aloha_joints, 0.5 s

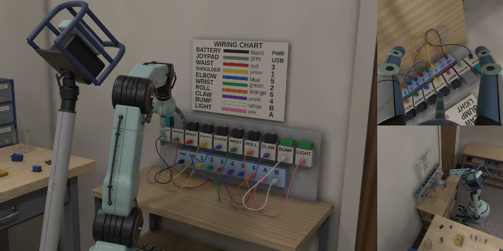R joints -23 -11 90 -2 61 -7, 465 172 260, 40 22 -89, 78 42 46, 142, tips 0 -82 147, 71 41 147, -71 41 147. Torso joints 48. Base. Camera -942 -800 652, 83 51 -22, 53 -85 1
[-0.398, -0.187, 1.571, -0.036, 1.059, -0.114, 1.00, 0.000, -0.082, 0.147, 0.071, 0.041, 0.147, -0.071, 0.041, 0.147, 0.048, 0.000, 0.000, 0.000]

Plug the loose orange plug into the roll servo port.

done
